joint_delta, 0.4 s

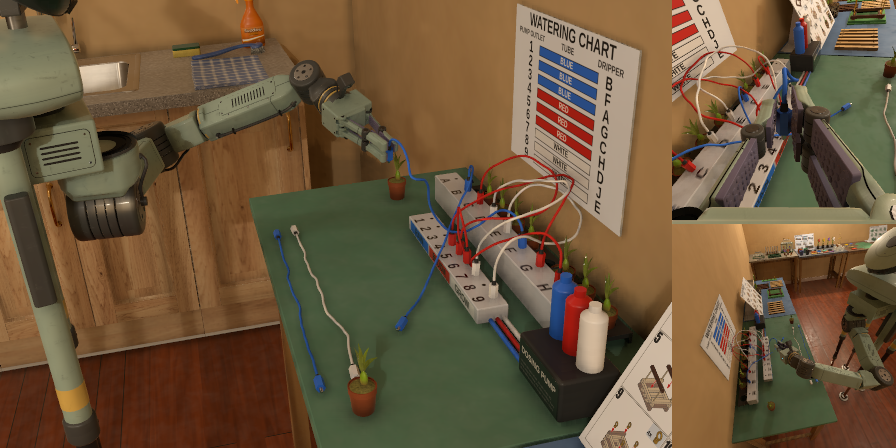R joints -73 83 72 102 37 62 65, 731 -18 226, 21 -93 -31, -97 -17 -15, 13. Torso joints 602. Base. Camera 133 -1215 720, 34 83 -44, 91 -41 -6

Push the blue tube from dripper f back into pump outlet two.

R469487549623552249373487
